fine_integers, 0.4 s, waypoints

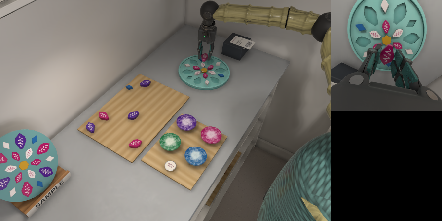R 810 -512 897, -1 1 -100, 91 42 -1, 35. Base. Camera 142 542 1823, 45 -51 -74, -75 -66 0
81037,-51182,89720,-16836,-26353,18,3454,0,0,0

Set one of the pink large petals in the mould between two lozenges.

81491,-57109,86531,-18580,-25200,-40,2497,-4,0,-3
